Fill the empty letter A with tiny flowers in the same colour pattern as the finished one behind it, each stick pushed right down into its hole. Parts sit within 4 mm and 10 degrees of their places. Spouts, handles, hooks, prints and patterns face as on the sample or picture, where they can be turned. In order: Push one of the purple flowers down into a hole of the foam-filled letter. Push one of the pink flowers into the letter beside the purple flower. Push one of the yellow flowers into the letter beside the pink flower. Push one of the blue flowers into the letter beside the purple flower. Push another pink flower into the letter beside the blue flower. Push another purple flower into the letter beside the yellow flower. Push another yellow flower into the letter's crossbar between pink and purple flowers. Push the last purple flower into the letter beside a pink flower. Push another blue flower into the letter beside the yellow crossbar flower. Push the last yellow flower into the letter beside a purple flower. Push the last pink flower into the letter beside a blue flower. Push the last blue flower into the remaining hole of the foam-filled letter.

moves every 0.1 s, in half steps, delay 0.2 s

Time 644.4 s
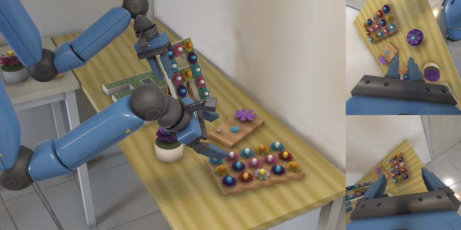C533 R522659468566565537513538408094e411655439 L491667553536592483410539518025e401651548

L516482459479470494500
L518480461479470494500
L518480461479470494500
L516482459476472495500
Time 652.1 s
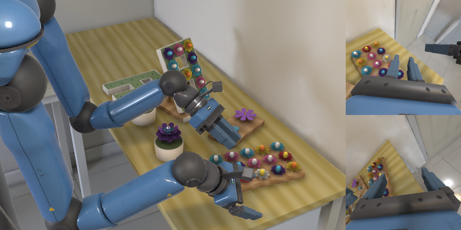C533 R544699458570565530504538408094e431695441 L537690498570558459449500414025e427693541

L498564499
L498556499502502501500
L497546498
L499534497500502500500
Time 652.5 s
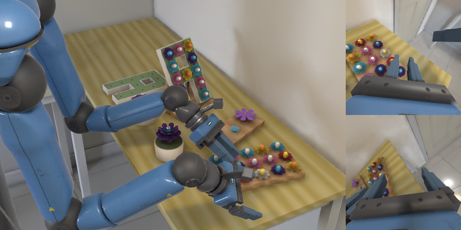C533 R544699458570565530504538408094e431695441 L537704498568560458447500415025e423694542

L499522497500502500500
L500514500
hold
hold
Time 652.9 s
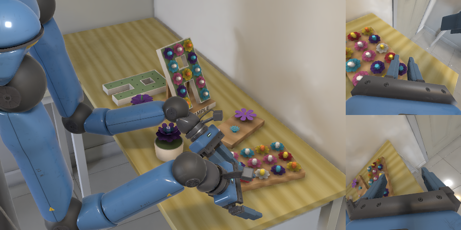C533 R544699458570565530504538408094e431695441 L537711497567560457446500416025e422694543

hold
hold
L497508501
L497516501
L499524502
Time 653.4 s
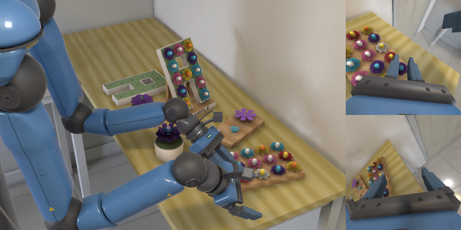C533 R544699458570565530504538408094e431695441 L536712497567560457446500416025e421694543

L500526500
L500522500
L500512500
L499506502
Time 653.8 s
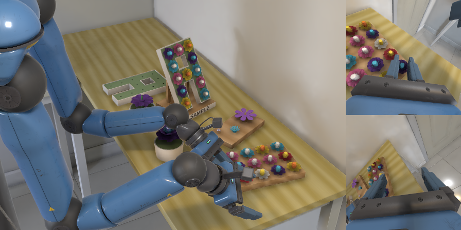C533 R544699459570565530504538408094e431695441 L536717497567560457446500416025e421694543

hold
hold
L500500500500500500484
hold
hold
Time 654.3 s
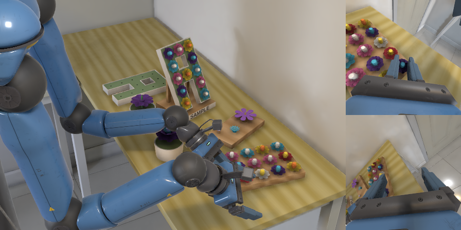C533 R544699459570565530504538408094e431695441 L536718497567560457446500416025e420694543

hold
L498498499
L498492499
L500486500
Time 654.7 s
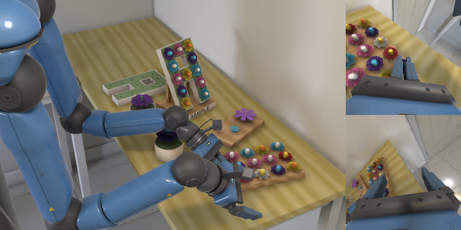C533 R544699458570565530504538408094e431695441 L536718497567560457446500416010e420694543

L500476500
L499464502
L496450507
L492440516500498500500
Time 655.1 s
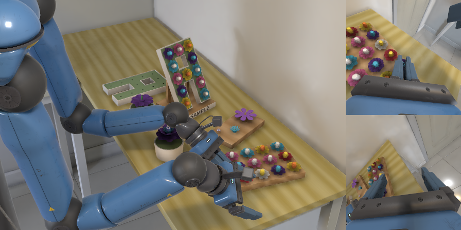C533 R544699458570565530504538408094e431695441 L536713497567560457446500416009e421694543

L484438537500496500500
L475442560500494500500
L466452578500492500500
L460460588500490500500
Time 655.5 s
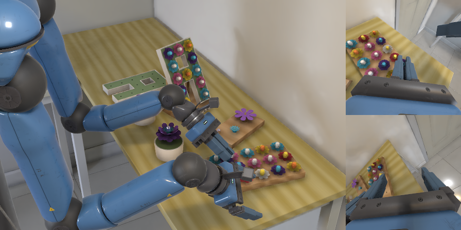C533 R544699458570565530504538408094e431695441 L533699506569560459449500414009e420694544

L458470594500490500500
L457476596500490500500
L454480596500490500500
L453482595500492500500
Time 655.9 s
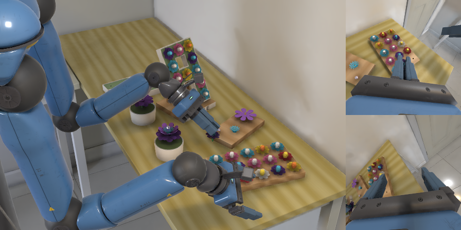C533 R544699459570565530504538408094e431695441 L523692526572560464455500410009e411696547

L453484595500492500500
L451486594499492502500
L449486593499492502500
L446488594500490500500
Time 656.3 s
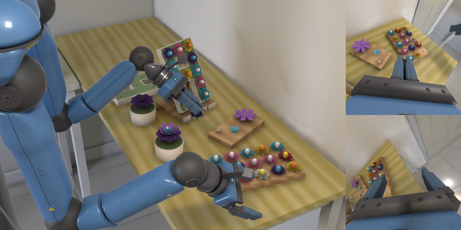C533 R544699459570565530504538408094e431695441 L512688547574560468461499408009e404696548

L443488592500488500500
L438488589500488500500
L436488585500486500500
L433486585500484500500
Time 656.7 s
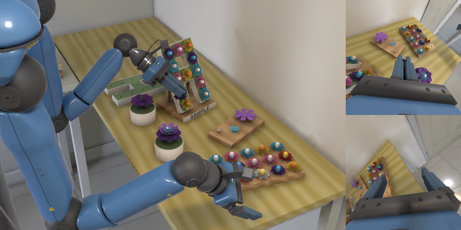C533 R544699459570565530504538408094e431695441 L499685567576560474469499405009e401696546

L433488585500480500500
L433490585500478500500
L434494588500474500500
L439498591500468500500
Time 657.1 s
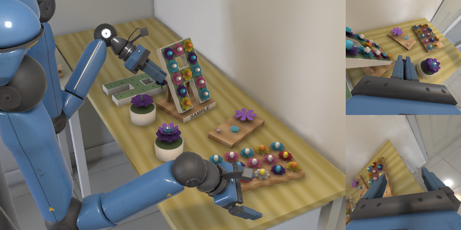C533 R544699458570565530504538408094e431695441 L484682586579559485482498402009e401696543

L450506592500466500500
L463512590501464498500
L477518587502462501500
L491526584502462501500
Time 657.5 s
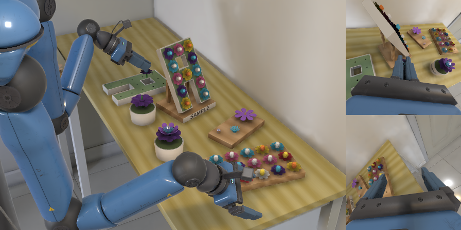C533 R544699459570565530504538408094e431695441 L473683606581558505507498400009e402696543

L499528582502462501500
L503530582501462503500
L506530581501462503500
L504526580502464501500
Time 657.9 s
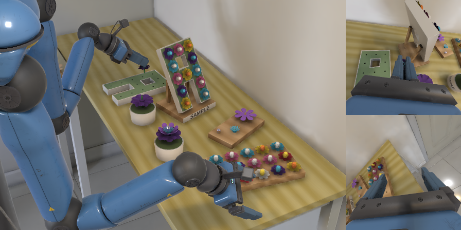C533 R544699458570565530504538408094e431695441 L472689624575560527535499406009e402696545

L503522575502468501500
L499516570502472501500
L494510560500478500500
L489504548500484500500
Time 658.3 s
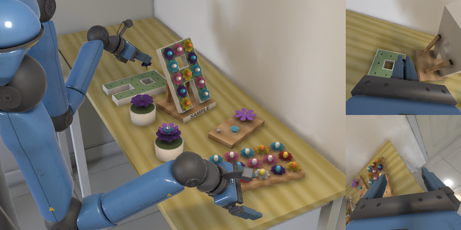C533 R544699459570565530504538408094e431695441 L472694640566560545556500417009e405696550

L489502533502490501500
L493500519500494500500
R498500499 L497498508
hold
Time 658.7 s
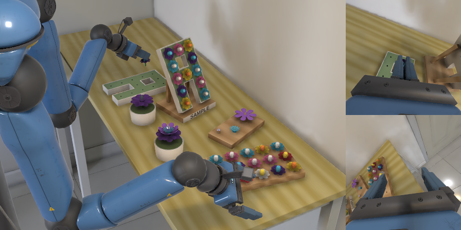C533 R544699459570565530504538408094e431695441 L471694648562560550563500422009e406696553

L500500500
hold
L500500504
L506504525
L514508546
